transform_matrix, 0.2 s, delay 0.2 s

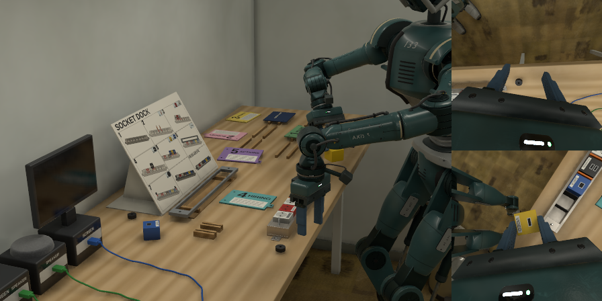R 318 -28 128, -14 50 -85, 97 26 -1, 43. L 523 464 104, -1 1 -100, 71 70 0, 66. Base. Camera 890 1785 757, -12 -94 -32, -99 13 -2
right matrix: -0.214 0.966 -0.144 0.318 0.824 0.258 0.505 -0.028 0.525 -0.011 -0.851 0.128; gripper: 0.043
left matrix: -0.700 0.714 -0.007 0.523 0.714 0.700 0.008 0.464 0.011 0.001 -1.000 0.104; gripper: 0.066
base: 0.000 0.000 0.000

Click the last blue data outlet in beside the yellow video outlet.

right matrix: -0.212 0.967 -0.144 0.318 0.824 0.256 0.505 -0.028 0.525 -0.012 -0.851 0.128; gripper: 0.033
base: 0.002 0.006 -0.013
